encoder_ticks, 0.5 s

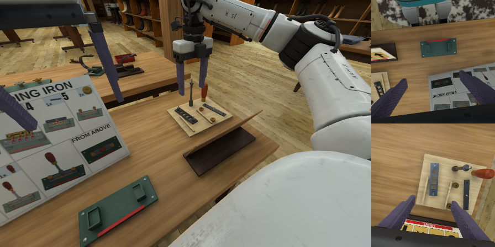R joints 109 50 -92 77 -81 105 28, 516 -350 179, 0 0 -100, 0 -100 0, 88. L joints 128 7 -92 74 126 -102 69, 412 -6 295, 0 0 -100, 0 100 0, 128. Torso joints 243. Base. Head -36 43. Camera 137 -48 437, 60 -43 -68, -58 -81 0
3288,2619,1003,2920,1131,3246,2363,88,3503,2131,998,2884,3480,883,2839,128,243,0,0,2048,1643,2536

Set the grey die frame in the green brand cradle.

3162,2519,980,2750,1079,3117,2216,48,3446,2177,943,2676,3382,822,2573,128,243,0,0,2048,1643,2536
